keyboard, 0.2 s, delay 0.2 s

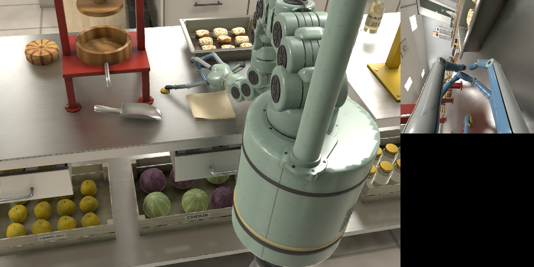R 32 955 1434, -54 24 80, -41 76 -51, 105, tips 0 -16 192, 15 -5 192, -11 -15 171, -83 114 167, -15 -5 192. Camera 1898, 3 67 74, 100 -5 0

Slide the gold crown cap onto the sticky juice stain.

> d2 z4 ring -1 1 -1
